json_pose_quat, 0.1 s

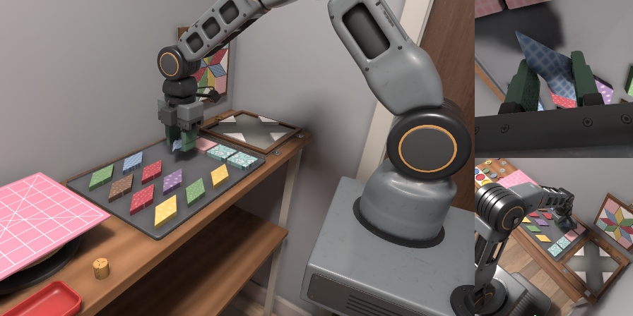R 548 -23 53, -1 0 -100, -99 17 1, 38. Camera 140 590 409, 34 -81 -47, -90 -43 7
{"arm": {"position": [0.548, -0.023, 0.053], "rotation": [0.007, 0.645, -0.764, -0.003], "gripper": 0.038}}

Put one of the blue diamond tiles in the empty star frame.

{"arm": {"position": [0.538, -0.053, 0.059], "rotation": [0.007, 0.614, -0.789, -0.003], "gripper": 0.035}}
